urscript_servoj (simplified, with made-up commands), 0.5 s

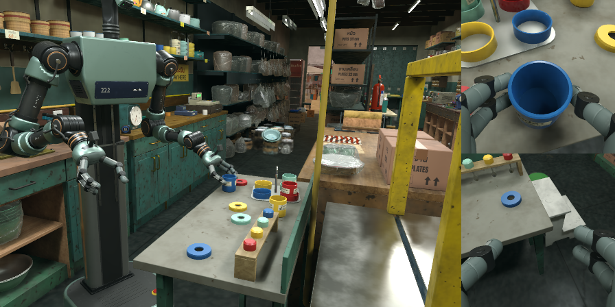R joints -13 23 127 18 -57 97, 521 -271 165, 81 12 -58, 14 -99 0, 74, tips 0 -46 146, 12 45 146, -12 45 147. L joints -26 2 118 -11 -40 105, 459 273 46, 79 13 -60, 16 -99 0, 53, tips 0 37 145, 12 -33 146, -12 -33 146. Torso joints 778. Base. Camera 1362 -679 461, -67 71 -23, 72 69 3
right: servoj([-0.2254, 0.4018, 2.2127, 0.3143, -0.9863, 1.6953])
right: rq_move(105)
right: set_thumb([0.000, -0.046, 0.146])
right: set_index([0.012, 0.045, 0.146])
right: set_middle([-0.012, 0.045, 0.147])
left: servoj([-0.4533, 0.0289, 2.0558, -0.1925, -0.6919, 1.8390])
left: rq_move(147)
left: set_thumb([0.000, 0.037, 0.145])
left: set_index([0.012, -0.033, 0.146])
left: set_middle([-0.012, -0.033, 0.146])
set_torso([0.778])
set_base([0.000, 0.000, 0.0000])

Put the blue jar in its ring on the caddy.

right: servoj([-0.2239, 0.4001, 2.2111, 0.3144, -0.9870, 1.6935])
right: rq_move(104)
right: set_thumb([0.000, -0.047, 0.146])
left: servoj([-0.3380, 0.0599, 2.1110, -0.1620, -0.8660, 1.8353])
left: rq_move(179)
left: set_thumb([0.000, 0.030, 0.144])
left: set_index([0.012, -0.026, 0.145])
left: set_middle([-0.012, -0.024, 0.145])
